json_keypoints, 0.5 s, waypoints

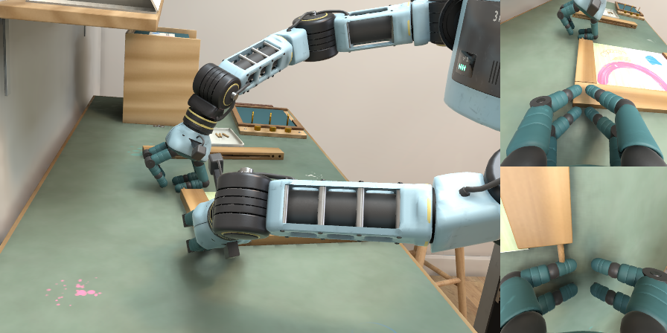R 623 -138 -1, 36 0 -93, 92 15 36, 16, tips 19 -15 109, 19 16 109, -19 16 109, -19 -16 109. L 554 111 29, 5 -84 -54, -98 -15 14, 4, tips 19 10 131, 19 -10 131, -19 -11 131, -19 9 131. Base. Camera 641 898 396, -16 -94 -31, -99 13 10
{"right": {"points": [579.7, -138.2, 110.4, 606.8, -140.9, -7.8, 639.6, -135.6, 5.0], "thumb": [18.6, -15.4, 108.6], "index": [18.6, 16.4, 109.5], "middle": [-18.6, 16.1, 108.7], "ring": [-18.6, -15.6, 108.9]}, "left": {"points": [547.4, 211.4, 93.8, 542.0, 108.9, 30.6, 565.3, 112.5, 27.2], "thumb": [18.7, 9.9, 131.2], "index": [18.6, -10.1, 130.9], "middle": [-18.6, -10.6, 130.9], "ring": [-18.6, 9.2, 130.8]}, "base": [0.0, 0.0, 0.000]}

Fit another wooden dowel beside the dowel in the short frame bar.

{"right": {"points": [577.2, -118.5, 109.3, 603.4, -121.4, -9.3, 638.3, -115.8, 4.3], "thumb": [18.5, -17.6, 110.6], "index": [18.6, 16.5, 109.4], "middle": [-18.6, 16.2, 108.6], "ring": [-18.6, -15.2, 108.9]}, "left": {"points": [549.2, 202.1, 91.6, 543.9, 99.3, 28.7, 567.0, 103.0, 25.3], "thumb": [18.7, 9.5, 130.5], "index": [18.6, -9.9, 130.5], "middle": [-18.6, -16.0, 133.0], "ring": [-18.6, 9.9, 130.8]}, "base": [0.0, -0.1, 0.000]}
